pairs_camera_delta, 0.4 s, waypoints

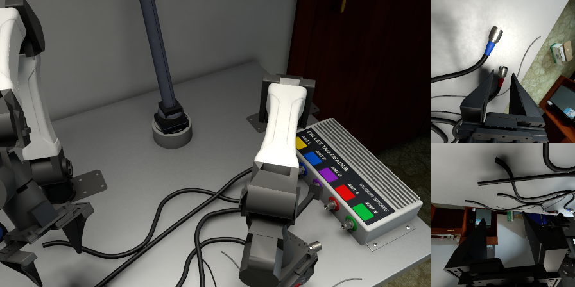R -257 195 681, 45 85 26, 57 -51 65, 75. L 160 226 776, 28 73 62, 63 35 -69, 36. Camera 747, 0 -71 -70

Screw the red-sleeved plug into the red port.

R: position x=+0 y=+0 z=+0 | L: position x=+4 y=+19 z=+12 rotation rx=-0.1 ry=+0.0 rz=-0.3
